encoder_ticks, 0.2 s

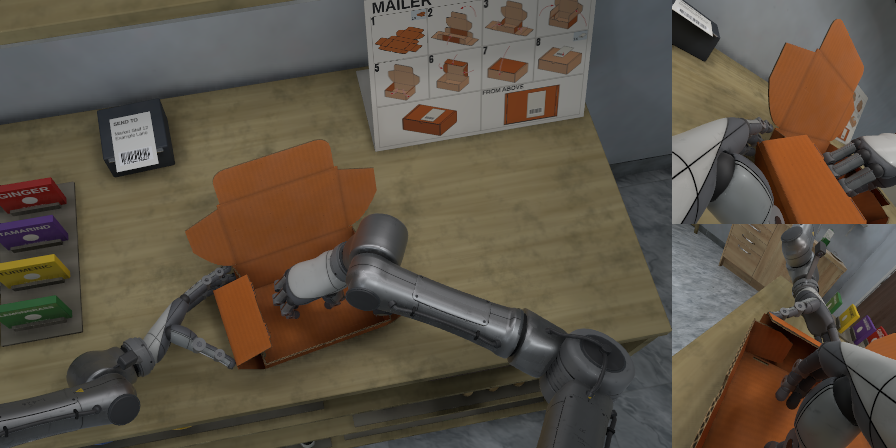R joints 39 43 -47 110 75 -66 -29, 565 -105 49, 0 0 -100, 8 100 0, 43, tips 14 21 134, 24 81 135, 7 80 135, -12 82 131. L joints 58 52 -98 108 100 20 51, 561 33 57, -21 -94 -26, -98 18 12, 104, tips 8 16 131, 29 -148 113, 4 -143 127, -15 -138 121. Torso joints 754. Base. Camera 162 -68 1298, 40 -8 -91, -20 -98 0
2487,2536,1515,3295,2899,1300,1723,43,14,21,134,24,81,135,7,80,135,-12,82,131,2703,2644,935,3274,3183,2281,2633,104,8,16,131,29,-148,113,4,-143,127,-15,-138,121,754,0,0,2048

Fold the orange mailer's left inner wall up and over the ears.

2474,2542,1527,3359,2821,1295,1883,44,14,21,134,24,81,135,7,80,135,-11,82,131,2702,2643,935,3273,3180,2280,2635,104,8,16,131,28,-148,112,5,-143,128,-14,-138,122,754,0,0,2048
